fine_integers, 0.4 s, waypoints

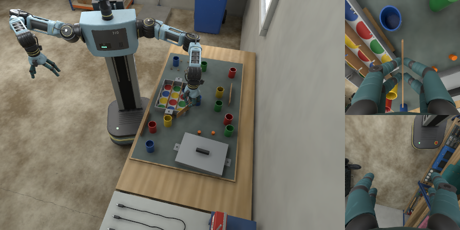R 297 -370 232, 0 0 -100, 0 100 0, 112, tips 19 -66 131, 19 66 131, -19 66 131, -19 -66 131. L 521 426 118, 3 -1 -100, 79 61 1, 0, tips 19 7 131, 19 -7 131, -19 -6 130, -19 8 130. Base. Camera 1359 204 1135, -60 8 -80, 13 99 1
29658,-36971,23189,12,-31390,-16,11170,1858,-6584,13116,1857,6568,13122,-1857,6568,13122,-1857,-6568,13122,52054,42641,11826,13700,27939,6,0,1858,687,13088,1857,-651,13149,-1857,-611,13050,-1857,751,13025,0,0,0

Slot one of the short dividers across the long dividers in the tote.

29630,-36966,23202,13,-31406,-15,11170,1858,-6583,13117,1857,6567,13123,-1857,6567,13123,-1857,-6567,13123,48996,39215,11839,19789,23757,-259,0,1858,-649,12406,1857,1494,11955,-1857,1182,12015,-1857,-992,12082,4,0,-3
